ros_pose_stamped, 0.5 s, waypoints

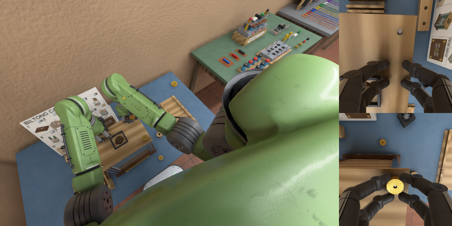R 459 -48 1018, 0 0 -100, 6 -100 0, 14, tips 19 -15 146, 18 15 145, -18 12 144, -18 -10 143. L 454 111 1014, 2 0 -100, 100 2 2, 19, tips 18 18 146, 18 -18 147, -18 -18 146, -18 17 146. Base. Camera 82 -37 1652, 40 -26 -88, -56 -83 0
right_pose: {position: {x: 0.4585, y: -0.0484, z: 1.0180}, orientation: {x: 1.000, y: 0.030, z: 0.000, w: 0.000}}
right_gripper: {position: 0.0138}
right_thumb: {thumb_x: 0.0185, thumb_y: -0.0150, thumb_z: 0.1456}
right_index: {index_x: 0.0184, index_y: 0.0148, index_z: 0.1451}
right_middle: {middle_x: -0.0184, middle_y: 0.0123, middle_z: 0.1435}
right_ring: {ring_x: -0.0184, ring_y: -0.0101, ring_z: 0.1431}
left_pose: {position: {x: 0.4538, y: 0.1110, z: 1.0137}, orientation: {x: 0.700, y: 0.714, z: 0.006, w: 0.005}}
left_gripper: {position: 0.0194}
left_thumb: {thumb_x: 0.0185, thumb_y: 0.0177, thumb_z: 0.1461}
left_index: {index_x: 0.0184, index_y: -0.0177, index_z: 0.1465}
left_middle: {middle_x: -0.0184, middle_y: -0.0178, middle_z: 0.1464}
left_ring: {ring_x: -0.0184, ring_y: 0.0173, ring_z: 0.1461}
base: {forward: 0.0000, left: 0.0000, turn_left: 0.000}

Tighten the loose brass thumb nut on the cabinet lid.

right_pose: {position: {x: 0.4596, y: -0.0478, z: 1.0154}, orientation: {x: 0.951, y: 0.310, z: 0.001, w: 0.000}}
right_gripper: {position: 0.0191}
right_thumb: {thumb_x: 0.0185, thumb_y: -0.0170, thumb_z: 0.1466}
right_index: {index_x: 0.0184, index_y: 0.0180, index_z: 0.1462}
right_middle: {middle_x: -0.0184, middle_y: 0.0123, middle_z: 0.1467}
right_ring: {ring_x: -0.0184, ring_y: -0.0121, ring_z: 0.1464}
left_pose: {position: {x: 0.4524, y: 0.1124, z: 0.9988}, orientation: {x: 0.699, y: 0.715, z: 0.006, w: 0.004}}
left_gripper: {position: 0.0343}
left_thumb: {thumb_x: 0.0185, thumb_y: 0.0178, thumb_z: 0.1461}
left_index: {index_x: 0.0184, index_y: -0.0320, index_z: 0.1514}
left_middle: {middle_x: -0.0184, middle_y: -0.0174, middle_z: 0.1480}
left_ring: {ring_x: -0.0184, ring_y: 0.0176, ring_z: 0.1462}
base: {forward: 0.0002, left: 0.0000, turn_left: 0.000}
